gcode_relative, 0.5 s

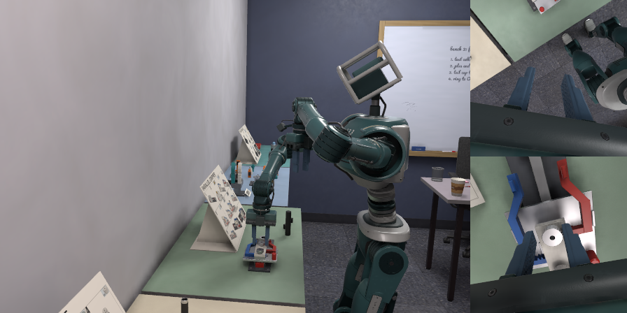R 431 111 76, 1 -1 -100, -100 2 -1, 36. L 293 202 388, 0 0 -100, -70 -71 0, 36. Base. Camera 314 1651 703, 14 -97 -19, -99 -14 1

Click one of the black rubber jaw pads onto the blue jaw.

T1 G91 G1 X-0.6 Y-20.2 Z26.8 A0.4 B-1.7 C4.0 S38.7
